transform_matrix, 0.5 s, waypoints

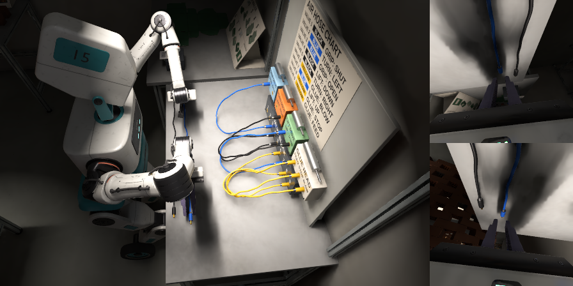R 315 -270 52, 0 -71 -71, 100 1 0, 22. L 309 349 53, -1 71 -71, -100 -1 0, 22. Base. Camera 374 -655 1037, 6 58 -82, 100 -10 0
right matrix: -0.003 1.000 0.004 0.315 0.707 0.005 -0.707 -0.270 -0.707 0.000 -0.707 0.052; gripper: 0.022
left matrix: 0.013 -1.000 -0.007 0.309 -0.706 -0.014 0.708 0.349 -0.708 -0.005 -0.706 0.053; gripper: 0.022
base: 0.000 0.000 0.000

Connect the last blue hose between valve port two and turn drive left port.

right matrix: -0.004 1.000 0.005 0.317 0.708 0.006 -0.706 -0.268 -0.706 0.001 -0.708 0.016
left matrix: 0.010 -1.000 -0.009 0.310 -0.706 -0.014 0.708 0.348 -0.708 -0.001 -0.706 0.017
